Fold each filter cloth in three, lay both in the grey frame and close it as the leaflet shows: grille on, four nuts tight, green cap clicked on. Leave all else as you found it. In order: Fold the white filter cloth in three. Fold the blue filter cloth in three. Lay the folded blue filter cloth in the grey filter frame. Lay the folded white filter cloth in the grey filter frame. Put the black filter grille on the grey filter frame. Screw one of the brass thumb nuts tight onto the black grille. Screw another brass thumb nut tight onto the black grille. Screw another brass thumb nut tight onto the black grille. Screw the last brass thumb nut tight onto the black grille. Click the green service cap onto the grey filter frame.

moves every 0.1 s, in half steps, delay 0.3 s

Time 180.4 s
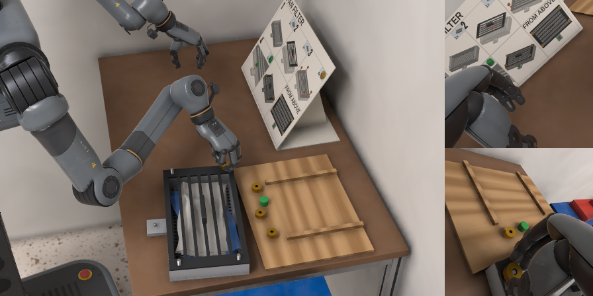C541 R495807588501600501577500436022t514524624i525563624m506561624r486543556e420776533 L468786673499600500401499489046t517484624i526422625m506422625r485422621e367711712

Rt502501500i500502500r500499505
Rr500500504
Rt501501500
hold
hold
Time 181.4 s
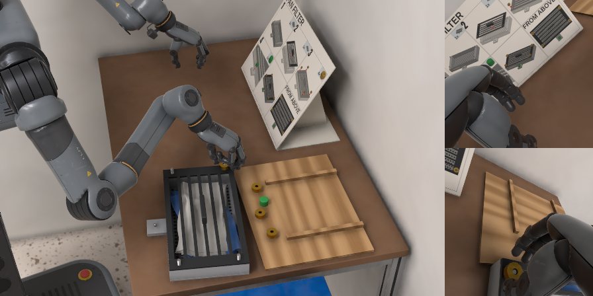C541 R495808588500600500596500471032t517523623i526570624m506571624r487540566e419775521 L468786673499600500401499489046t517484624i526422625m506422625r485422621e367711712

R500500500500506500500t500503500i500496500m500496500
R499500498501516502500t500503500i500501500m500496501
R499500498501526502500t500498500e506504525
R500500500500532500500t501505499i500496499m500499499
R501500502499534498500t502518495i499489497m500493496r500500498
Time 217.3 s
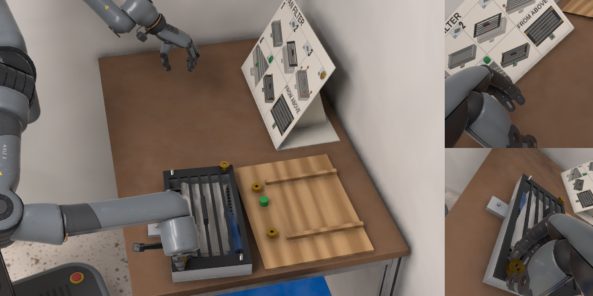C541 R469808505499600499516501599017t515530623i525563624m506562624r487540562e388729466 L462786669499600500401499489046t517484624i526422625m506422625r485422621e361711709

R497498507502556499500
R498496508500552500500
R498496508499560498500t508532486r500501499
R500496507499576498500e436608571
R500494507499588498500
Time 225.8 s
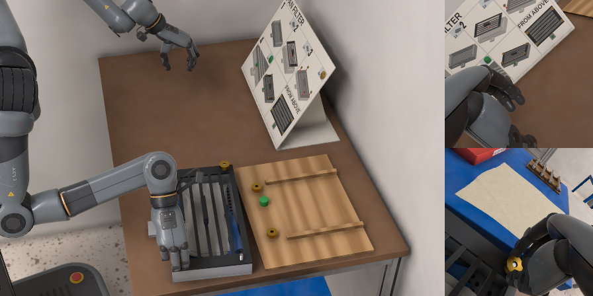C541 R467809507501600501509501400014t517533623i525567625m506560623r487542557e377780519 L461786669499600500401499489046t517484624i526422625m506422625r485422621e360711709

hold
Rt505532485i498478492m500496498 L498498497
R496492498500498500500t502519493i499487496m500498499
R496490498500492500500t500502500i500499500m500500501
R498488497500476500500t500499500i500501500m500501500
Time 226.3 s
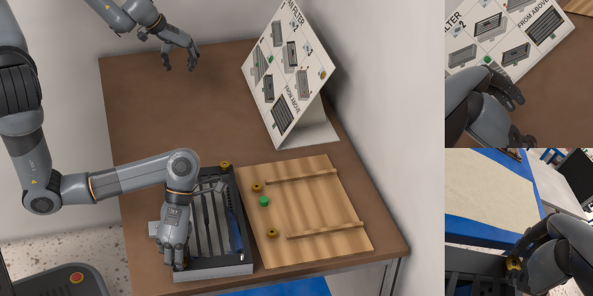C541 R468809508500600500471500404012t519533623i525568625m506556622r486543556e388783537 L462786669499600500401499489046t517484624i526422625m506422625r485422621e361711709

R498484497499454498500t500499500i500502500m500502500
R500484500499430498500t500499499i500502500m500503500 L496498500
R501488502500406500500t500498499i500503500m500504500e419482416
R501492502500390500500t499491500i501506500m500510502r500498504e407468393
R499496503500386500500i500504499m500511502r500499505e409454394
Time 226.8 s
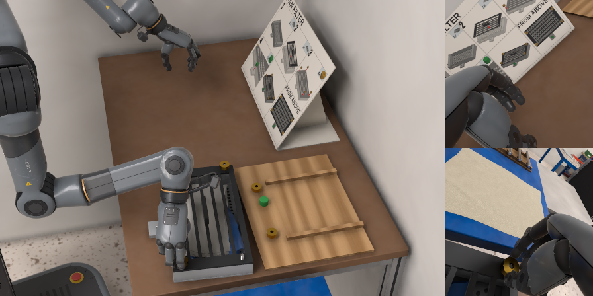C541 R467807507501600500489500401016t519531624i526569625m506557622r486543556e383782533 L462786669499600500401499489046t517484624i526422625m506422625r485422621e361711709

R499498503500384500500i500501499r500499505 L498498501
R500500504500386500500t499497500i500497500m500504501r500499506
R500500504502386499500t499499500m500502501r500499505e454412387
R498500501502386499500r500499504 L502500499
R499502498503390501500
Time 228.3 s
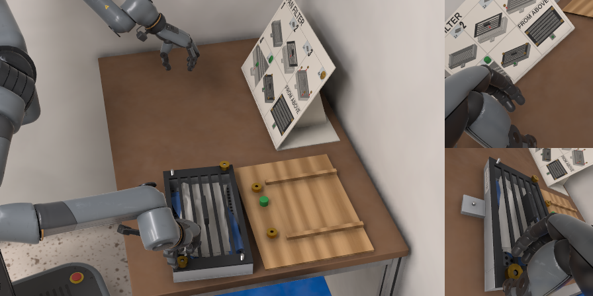C541 R468805506500600499533501595033t517522624i526571625m506571625r487540566e380731466 L462786669499600500401499489046t517484624i526422625m506422625r485422621e361711709

R503500498499386503500e599486523
R502506496498386501500
R501506497500416500500
R500502500501462502500
hold
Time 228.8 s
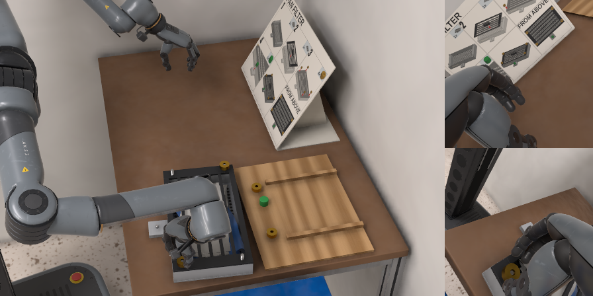C541 R469805506501600500433500574033t517522624i526571625m506571625r487540566e407731470 L462786669499600500401499489046t517484624i526422625m506422625r485422621e361711709

hold
R499500498498500501500
hold
Rt500504500i500495500m500496500
R503506501t500505500i499494500m500495500
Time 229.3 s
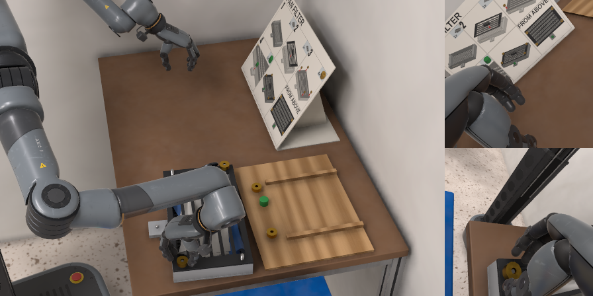C541 R469806506500600501410500544033t517522624i526571625m506571625r487540566e414731473 L461786669499600500401499489046t517484624i526422625m506422625r485422621e361711709

R504510500t500505500i499493500m500495500
R504508500t500505500i499493500m500495500
R503504498t500499500i499493500m500495500
R502502499499508498500i500498499m500497500
R502502499499518498500t501513496i499491496m500494497r500500499
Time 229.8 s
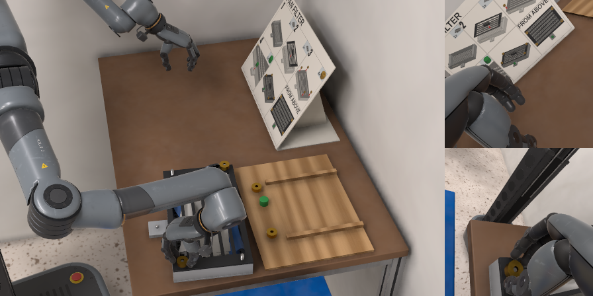C541 R470807506500600500410500544024t517526624i525566625m506567625r487540566e415732474 L462786669499600500401499489046t517484624i526422625m506422625r485422621e361711709

R503502498500532500500t503527491i499485494m500488494r500500497
R504500500502550499500t504534486i498481493m500484492
R503500501502570499500t504532487r500500497e457488480
R501500502500586500500r500500497
R500500504500592500500
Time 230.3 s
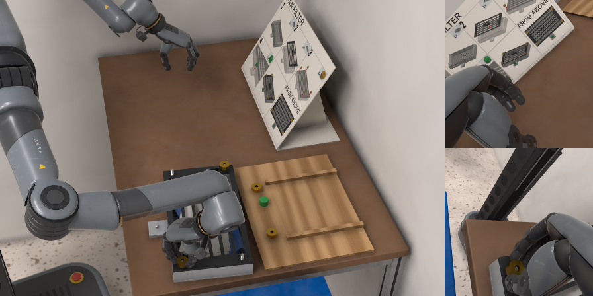C541 R470808505500600500417500555018t517529623i525563624m506564624r487540565e413733473 L461786669499600500401499489046t517484624i526422625m506422625r485422621e361711709

R500500504499592498500r500500497
R502500503499592498500
R502500503502592499500r500501497
R500500504502592499500e421486490
R500500504500588500500
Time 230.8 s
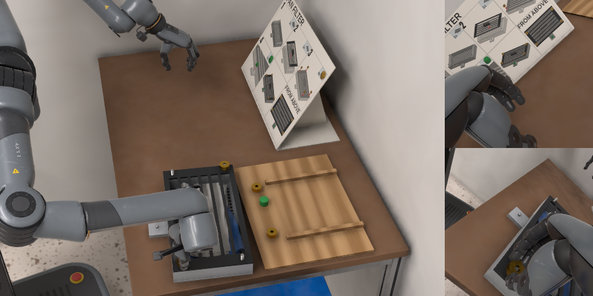C541 R469808505500600499479500598017t516529623i525562624m506563624r487541561e397730468 L462786669499600500401499489046t517484624i526422625m506422625r485422621e361711709

R499500503500578500500r500501498
R499500503501570497500
R499498503499566498500e440528514
R500498504500564500500
R500496504502564499500e436578542
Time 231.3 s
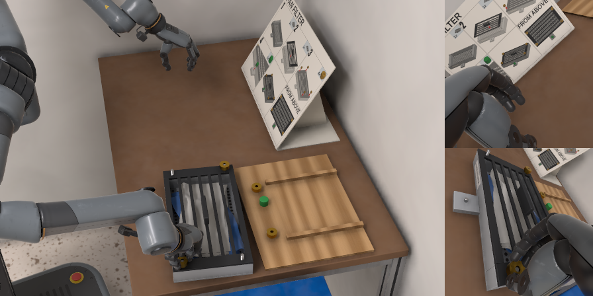C541 R469808506499600500557501582017t516529623i525561624m506563624r487542557e379726465 L461786669499600500401499489046t517484624i526422625m506422625r485422621e361711709

R500496504501564497500
R499496503499564498500t508532487r500501500
R499496503497564499500
R499496503498566501500
R498494501500566500500
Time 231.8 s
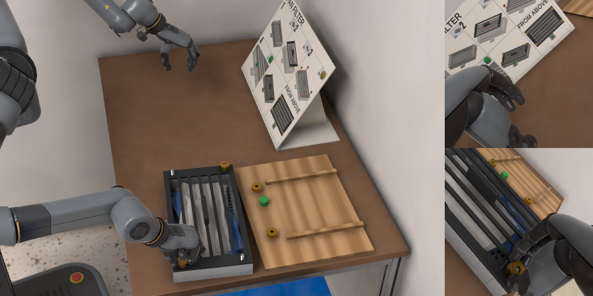C541 R469808506500600501594500535017t514529623i525561624m506564624r486542556e362741473 L462786669499600500401499489046t517484624i526422625m506422625r485422621e361711709

R498494501500564500500
R497496499498564501500t510531487m500482492
R497496499498566501500
R496496498498562501500
R497500499500498500500
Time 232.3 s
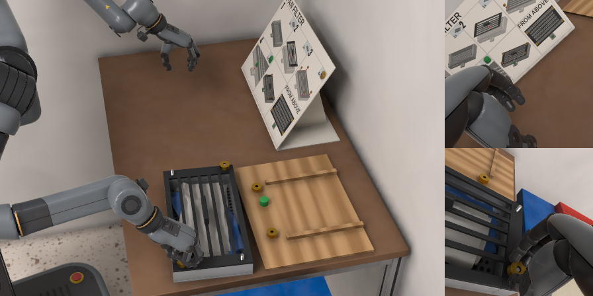C541 R469808506500600501597500476016t513530623i525560624m506565625r486543556e357762493 L462786669499600500401499489046t517484624i526422625m506422625r485422621e361711709

R497500499t513531487i499485494m500480490
hold
hold
hold
R498498501500494500500t509527490i499485494m500483492
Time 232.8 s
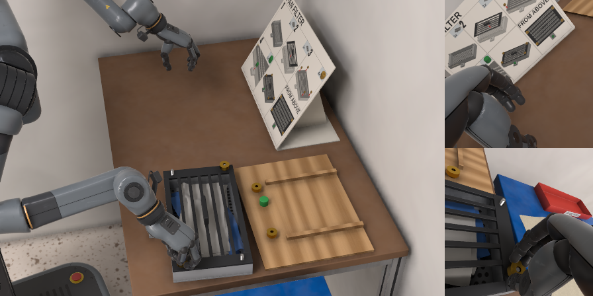C541 R469808507500600501589500454016t514531623i525560624m506565625r486543556e358768500 L462786670499600500401499489046t517484624i526422625m506422625r485422621e361711709

R498496501500482500500t505513496i499493498m500492497 L498498501
R497492499499462498500t500499500i500501500m500499500
R497488499499446498500m500501500
R497484499499440498500t499498500i500501500m500502500e497432424
R497488499500440500500t499498500i500502500m500503500e505426424 L498500501
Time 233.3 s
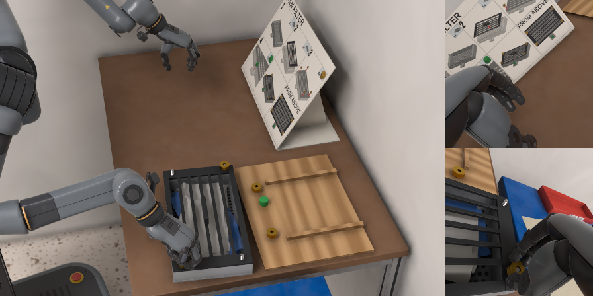C541 R469808506500600501592501460017t515530623i525561625m506565625r486543556e358767498 L462786669499600500401499489046t517484624i526422625m506422625r485422621e361711709

R499496498500440500500t500494500i501508500m500506499r500498504e513428431
R499504498500444500500t501494501i501508500r500497506
R499504498500464500500r500497507
Ri500503500m500501500r500499506
Rt501499500r500500504
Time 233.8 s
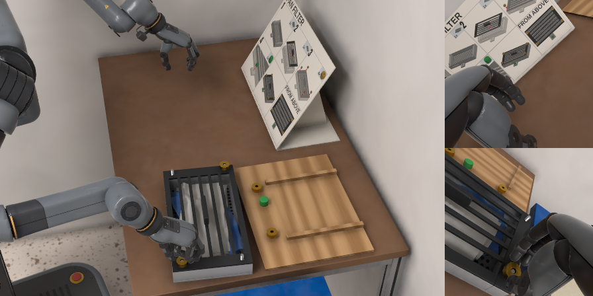C541 R469805506500600500599500512024t515527623i525565625m506569625r486543557e358750481 L461786669499600500401499489046t517484624i526422625m506422625r485422621e361711709

hold
Rr500500501
Rr500500501
R499502498
L501500497
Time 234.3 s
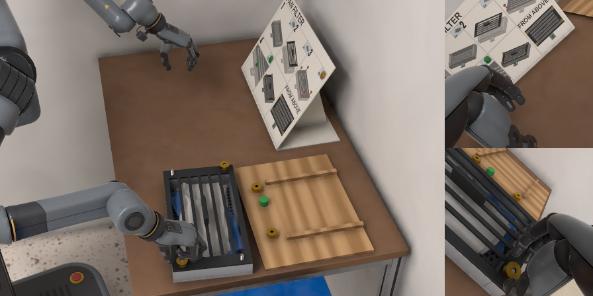C541 R469806506501600500596500527033t516522624i526571625m506572624r487540566e360744476 L461786670499600500401499489046t517484624i526422625m506422625r485422621e360711709

R497502499
hold
R500500500
hold
R500502500t500505500i500495500m500495500
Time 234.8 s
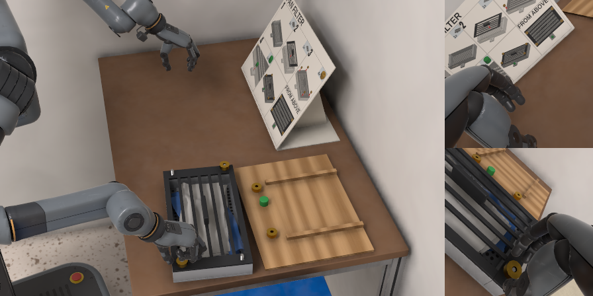C541 R469806505500600500596500527033t517522624i526571625m506572624r487540567e360744476 L462786669499600500401499489046t517484624i526422625m506422625r485422621e361711709

R497506499
R496508500t500505500i500495500m500495500
R496508500t500504500i500495500m500495500
Rt500504500i500499500m500500501
R497504499501504502500t500504500m500501500
R496504498501512502500t500504500
R499502498500522500500t501500500i500498499m500498499
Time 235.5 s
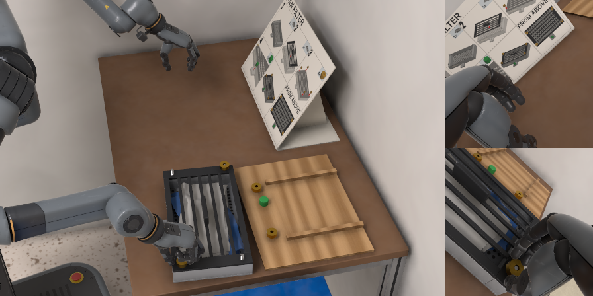C541 R468807505501600500596499527023t517528624i525567625m506567625r487540567e359745476 L462786669499600500401499489046t517484624i526422625m506422625r485422621e361711709

R499500498498530501500t501511496i499491497m500491497r500500499
R499500498498532501500t503524491i499484496m500485495r500500497
R499500498500532500500t504531486i498480494m500481492
R498500497500534500500r500500497
R497504495498534501500t503525489i499485495m500485494r500500497
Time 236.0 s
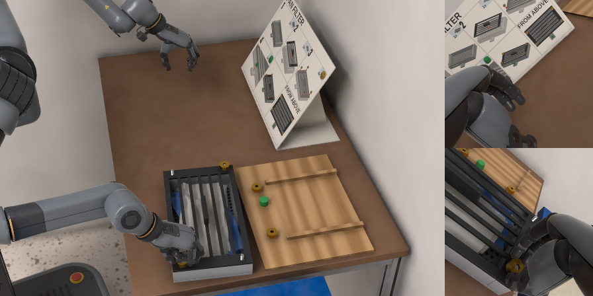C541 R468808506500600500599500513020t517531623i525567625m506568625r487540566e357750481 L462786669499600500401499489046t517484624i526422625m506422625r485422621e361711709

R497506495498532501500m500484493r500500497
R496506493501534502500t506525488i499487495r500500497
R495506492501534502500i499488495r500500497 L499498498
R495506492499534503500
R494506490499536503500t508525488r500501498
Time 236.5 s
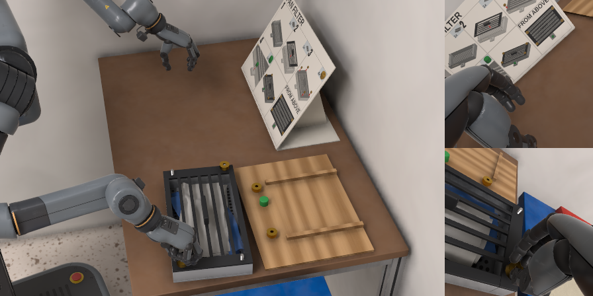C541 R469807506501600500599499483008t514538621i525559624m506565624r487540561e356760491 L462786670499600500401499489046t517484624i526422625m506422625r485422621e361711709

R494506490499528503500
R492508491499514503500
R491508489499506503500r500501499
hold
hold
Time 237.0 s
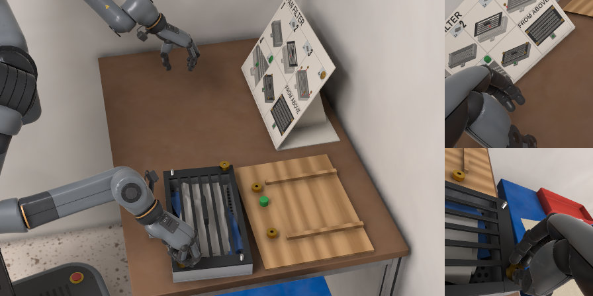C541 R469807507501600500590499457006t510538621i524558623m506565624r487541558e357768500 L462786670499600500401499489046t517484624i526422625m506422625r485422621e360711709

R491506489499496503500t509521491i499492497m500486495
R491502489499486503500t507507497i500501500m500494498r500499504
R493498488499466503500t504490501i501510501m500503500r500500507
R495494489498446504500t503484502i501513501m500507500r500500507
R499490494499438503500t503482503i501512501m500508501r500500506
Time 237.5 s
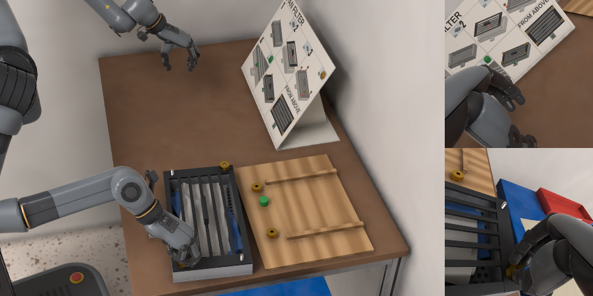C541 R469807507502600500591499459007t511539621i525558623m506565624r487542557e357768500 L462786670499600500401499489046t517484624i526422625m506422625r485422621e361711709

R503490501500436500500t502490502m500505501r500499504 L498500501
R505502504500438500500i500502501r500499502
R502514503500444500500e525428435 L500502504
R501510502502464499500i500499500m500499500e520452460 L499500503
hold
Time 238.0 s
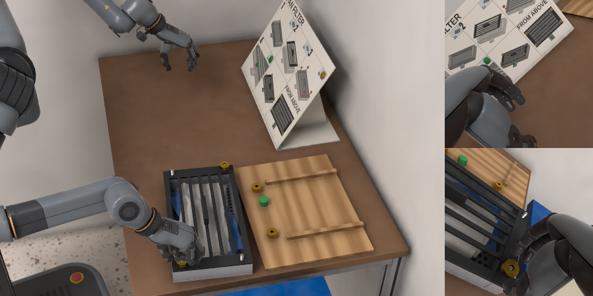C541 R468806505500600499600500508035t516522624i526573625m506572625r487541567e356755485 L462786669499600500401499489046t517484624i526422625m506422625r485422621e361711709

hold
R499500498 L500500500
Rt500504500i500497500m500497500
R499506498t500506500i500495500m500495500 L502500499
R499510498t500506500i500495500m500495500
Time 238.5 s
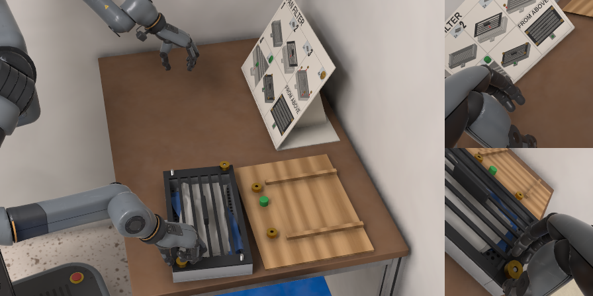C541 R469807505500600500596500529034t516521624i526572625m506571625r487541567e360745477 L461786670499600500401499489046t517484624i526422625m506422625r485422621e360711709

R499510498t500505500i499495500m500495500 L501498497
R499506498t500505500i500495500m500495500
R499502498500502500500t500505500i500499500m500495500
R499502498500506500500t501506498i500496499m500497499
R499502498500518500500t502519494i499489497m500492496r500500498
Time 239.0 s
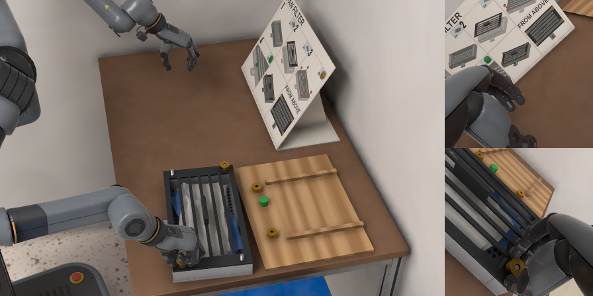C541 R469809505500600500596500529021t517528624i525566625m506565625r487541567e360746477 L461785669499600500401499489046t517484624i526422625m506422625r485422621e360711709

R500500500500528500500t504530487i499483494m500486493r500500497
R500500500500532500500t503525490i499486495m500488494r500500497
R502498499500532500500t505524491r500500497 L500500500
R501498497498532501500t507527489i499486495m500487494r500500497
R501498497498534501500t509531487i499485495m500485493r500500497
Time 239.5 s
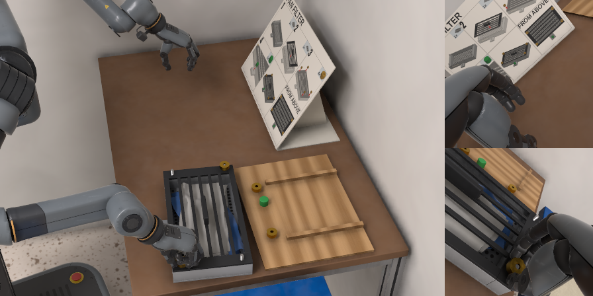C541 R469809505500600500599500514017t514531623i525565625m506563624r487541564e358750481 L461786669499600500401499489046t517484624i526422625m506422625r485422621e360711709

R501498497500534500500t510532486i499484494r500500497
R501498497500532500500m500485493
R502498499500524500500i499483494m500487494r500501497
R502498499499516498500
R502498499499512498500t513532486i498482494
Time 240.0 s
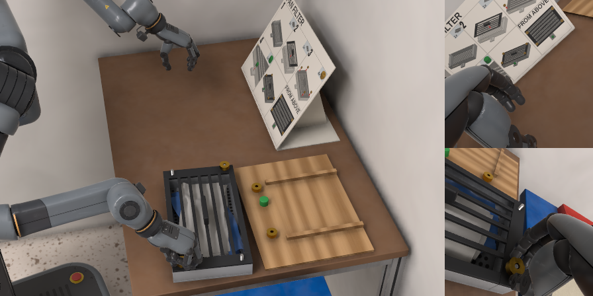C541 R469809505500600500599500484015t512531623i525565624m506561623r487541560e356760491 L462786669499600500401499489046t517484624i526422625m506422625r485422621e361711709

R502498499500512500500r500501499
R502498499500512500500
R502498499500512500500 L500500500
R502498499500512500500t515533486m500489495r500501499
R502498503500512500500
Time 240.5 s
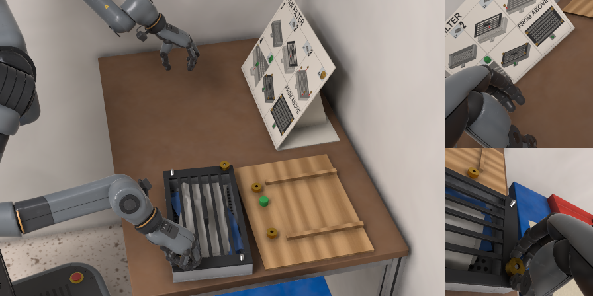C541 R469809505500600500596500471016t511531623i525565625m506561623r487542557e356765497 L461786669499600500401499489046t517484624i526422625m506422625r485422621e361711709

R504498507500510500500i498480493m500496499
R507498507500510500500i498478492m500502502 L500502504
R508498509500510500500
R508498509502510499500
R507498507
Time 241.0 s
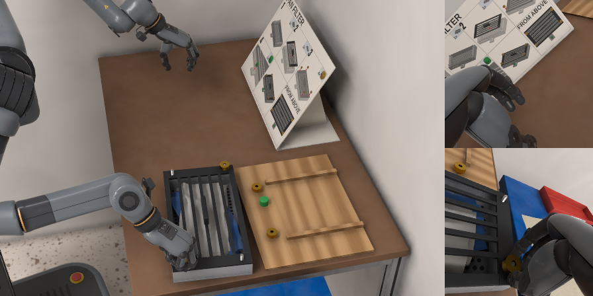C541 R468809504500600500592500461010t515533623i525566625m506552620r486543556e356767500 L461785669499600500401499489046t517484624i526422625m506422625r485422621e361711709

hold
R507498507500500500500
hold
R507498507
Rt510524491i498483494 L503502501
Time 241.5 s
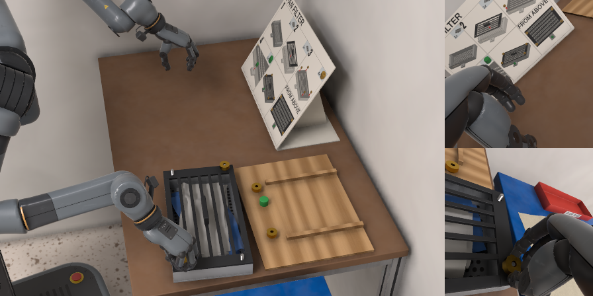C541 R468809504500600499590500456011t515532623i525566625m506553621r486543556e357769502 L461785669499600500401499489046t517484624i526422625m506422625r485422621e360711709

R507496507502492499500t503509497i499494498
R507494507502482499500t500499500i500501500
R507490507502462499500t500499500i500501500m500502500e497468453
R505486508500444500500t501499500i500502500m500503500e496448429
R504484510500436500500t501499500i500502500m500504501
R501488509503438501500t501494500i500505500m500510502r500499502
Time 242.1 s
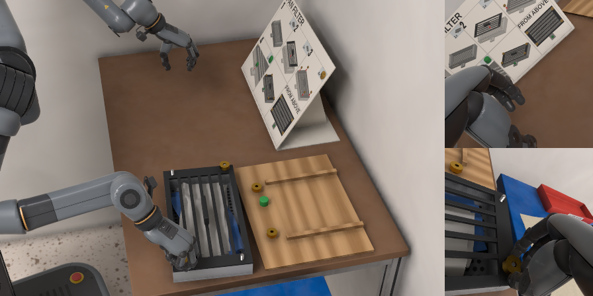C541 R468809504500600499592500461013t514531623i525567625m506553621r486543556e356767501 L461785669499600500401499489046t517484624i526422625m506422625r485422621e360711709

R501494509502440499500t501492500i501507499m500518503r500499505 L501502502
R503500512502442499500t501494500i501506499m500521503r500499505
R499504506500464500500t501497500i500501499m500517502r500499505
Rt501499500i500497500m500503501r500499505
Ri500496501m500497501r500499504
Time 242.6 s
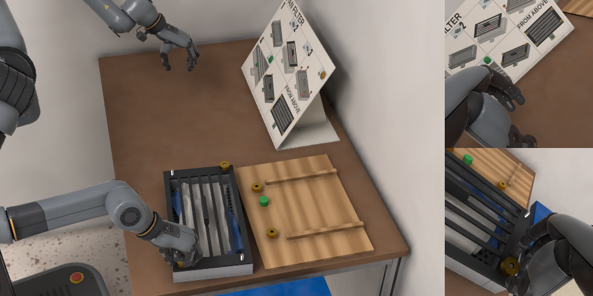C541 R469807504500600499599500513027t515525623i526573625m506563622r487542558e357752482 L461785669499600500401499489046t517484624i526422625m506422625r485422621e360711709

Rm500495500r500499503 L499498498
Ri500498500m500497500
hold
R501504502t501503500i499493499m500495500r500500501
R500510500i499495500
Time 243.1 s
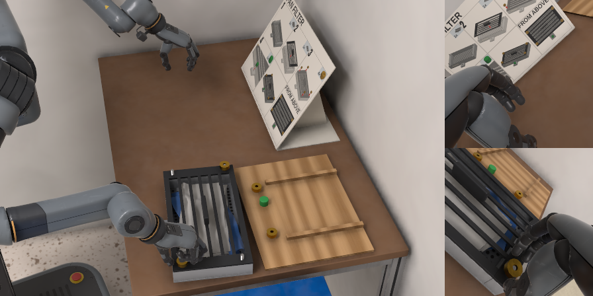C541 R469807505500600499596500528034t516522623i526573625m506573625r487541565e359746477 L461786669499600500401499489046t517484624i526422625m506422625r485422621e360711709

R500510500t500503500i500495500m500495500
R500508500500498500500t500503500i500501500m500495500
R500504500500500500500m500495500
R500502500500504500500t500503500m500498500
R500500500500512500500t500503501m500501500
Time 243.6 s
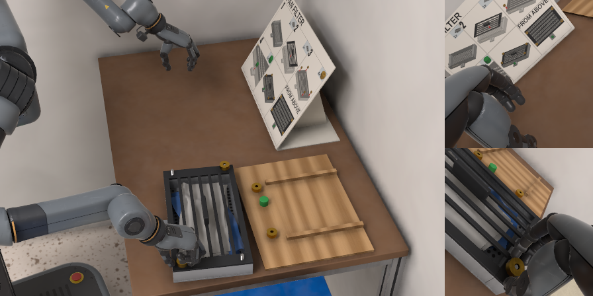C541 R469809505500600500596500528026t517525623i525567625m506567624r487540567e359747478 L462786669499600500401499489046t517484624i526422625m506422625r485422621e361711709

R500498500500522500500t500503501 L498500501
R501498502500528500500t500504500
R501498502500532500500t500502499m500499499
R501498502500532500500t502514496i499494499m500493498r500500498
R503500501500532500500t503526491i499487497m500487495r500500497
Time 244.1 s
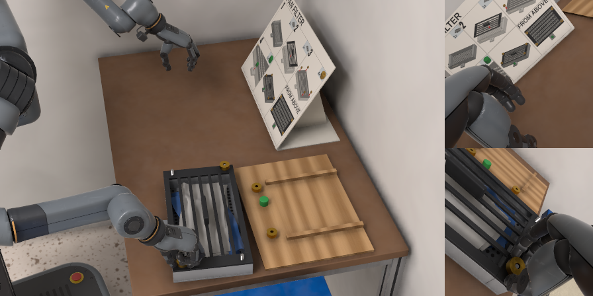C541 R469809505500600500598500520023t517528624i525568625m506566625r487540567e358750481 L462786669499600500401499489046t517484624i526422625m506422625r485422621e361711709

R503498501499532498500t505534486i499484495m500483493
R503498501499532498500t506533485m500485493r500500497
R503498501500532500500t507534485i499484495m500486494r500500497
R502498499500532500500r500500497
R503498498500534500500t510533486r500500497
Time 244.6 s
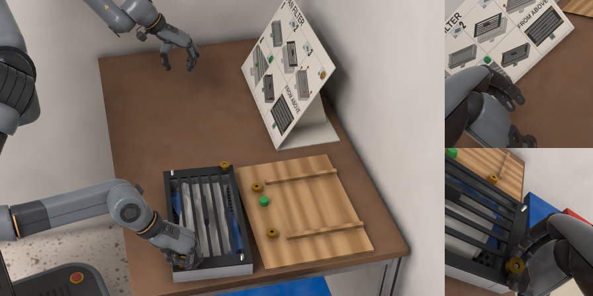C541 R469809505500600500599500490017t514531623i525566624m506562624r487540564e356760491 L461786669499600500401499489046t517484624i526422625m506422625r485422621e360711709

R502498496500534500500t511533485m500485493r500500497
R501498494499526498500 L502500499
R501498494499514498500t511534485i499486495r500501498
hold
hold
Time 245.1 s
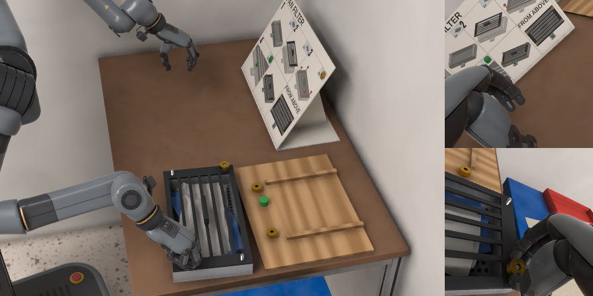C541 R469809506500600500592500461016t512531623i525564624m506563624r487540560e357768501 L461786670499600500401499489046t517484624i526422625m506422625r485422621e360711709

R501496494498494501500t506518495i499492498m500492497
R501494497498484501500t499500500i500499500m500501500r500499501
R502490499500464500500t498499500i500501500m500502501
R501488502500444500500t499499499m500503500
R499486503500436500500t499500499i500501499m500503500 L497498499
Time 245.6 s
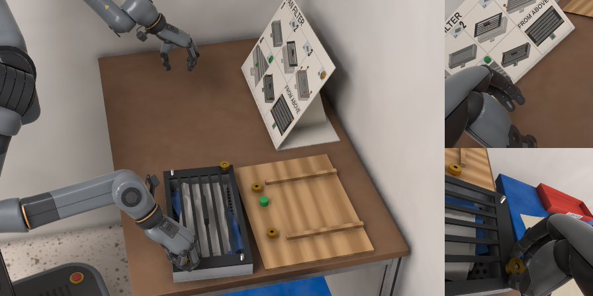C541 R469809505500600500591500457016t513531623i525565624m506561624r487541558e357769503 L462786669499600500401499489046t517484624i526422625m506422625r485422621e361711709

R498488504500438500500t500499500i500502500m500503500e505432421
R499498503500440500500t502492500i501507500m500507500r500500503
R499508503502444499500t503493500i500505500r500500505
R499508503502466499500t504496500i500502500m500504500r500500506 L501500502
R500502500r500500505
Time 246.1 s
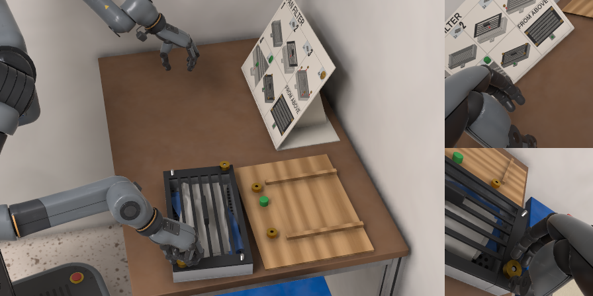C541 R469807505500600499600500503022t512528623i525567624m506566624r487540559e357756486 L461785669499600500401499489046t517484624i526422625m506422625r485422621e361711709

R499500498501498502500
Rt501500500
R500500500500500500500
R500500500
R500500500t500502500i500498500m500498500
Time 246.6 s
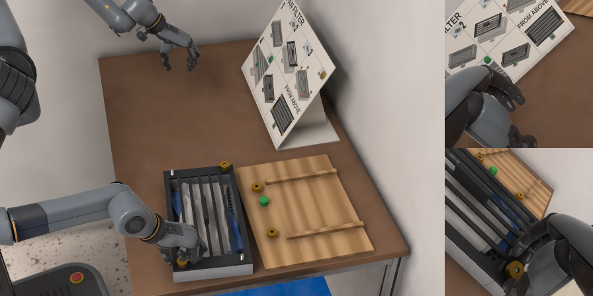C541 R469808506500600500596500529033t516522623i526572624m506571624r487540566e360747478 L461786669499600500401499489046t517484624i526422625m506422625r485422621e360711709

R498506497t500504500i500496500m500495500
R500512496
R500512496t500504500i500496500m500495500
R501506497t500503500i500496500m500495500 L502500499
R502502499500502500500t500503500i500496500m500495500
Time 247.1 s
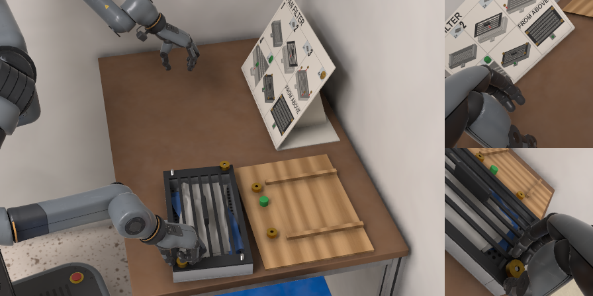C541 R469808505500600500596500529028t517525623i526569624m506568624r487540566e359747478 L461786670499600500401499489046t517484624i526422625m506422625r485422621e360711709

R500502500500506500500t500503500i500501500m500501500
R499500498500516500500t501500500i500499500m500499500
R499500498500528500500t502512497i499494499m500494498r500500499
R500500500500532500500t503524492i499486496m500487495r500500497 L499500498
R501500502500532500500t504532487i499482494m500484493
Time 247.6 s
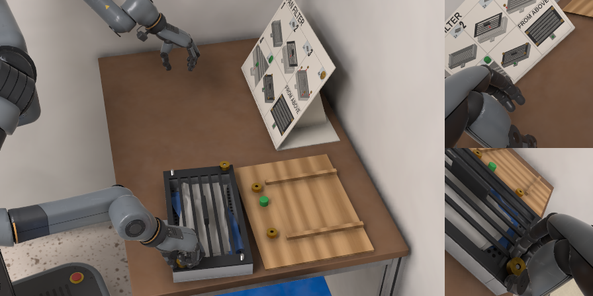C541 R469810505500600500597500526022t516528623i525567625m506564625r487540566e359748479 L462786670499600500401499489046t517484624i526422625m506422625r485422621e361711709

R500500500500532500500m500485492r500500497
R500498500500532500500t507532487i499483494m500483492r500500497
R502498499500534500500
R501498497500534500500t510532487r500500497
R500498500497532499500t511532486m500486493
